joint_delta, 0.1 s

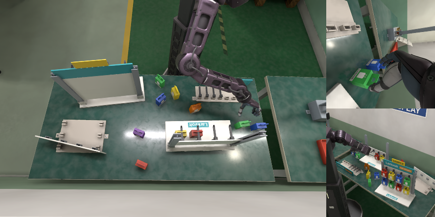R joints 24 42 -58 93 16 -31 -11, 501 -154 113, 50 -27 -82, 47 88 -1, 65, tips 12 1 105, 18 78 106, 3 78 105, -11 78 102, -23 79 90. Torso joints 782. Base. Camera 434 -696 920, -25 24 -94, 60 80 4

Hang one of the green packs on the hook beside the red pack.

R499499500497498503500501t500499500i500500500m500501500r500500501l500500500
